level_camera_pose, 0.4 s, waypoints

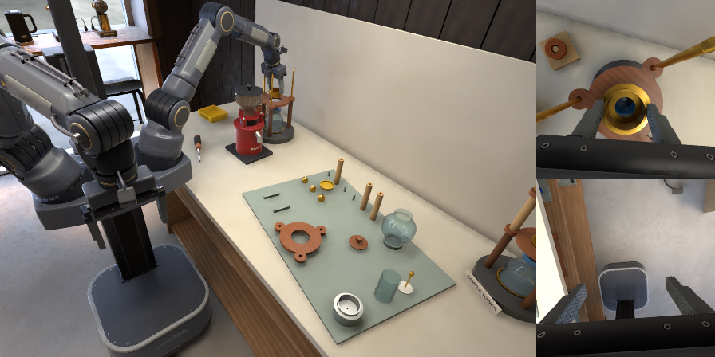R -245 463 441, 0 100 0, -80 0 -60, 110. L 59 547 1420, 18 97 19, 72 0 -69, 58. Base. Camera 781, 2 60 80, 100 -4 0
R439616360500600500420500440110 L515637605518597519572500431058 B500500500

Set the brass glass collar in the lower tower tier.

L515641605518597519572500431048
